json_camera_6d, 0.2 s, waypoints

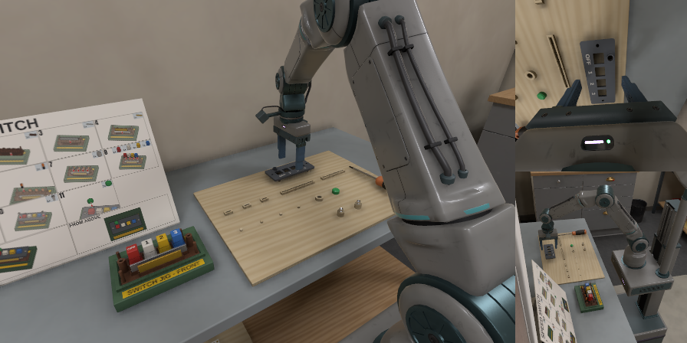R 95 -34 795, 4 87 50, -49 -42 77, 76. Camera 1270, -4 -87 -49
{"arm": {"position": [0.095, -0.034, 0.795], "rotation": [-0.872, 0.269, -0.408, -0.487, -0.417, 0.767], "gripper": 0.076}}

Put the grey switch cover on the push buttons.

{"arm": {"position": [0.093, -0.030, 0.797], "rotation": [-0.873, 0.270, -0.407, -0.487, -0.418, 0.767], "gripper": 0.076}}
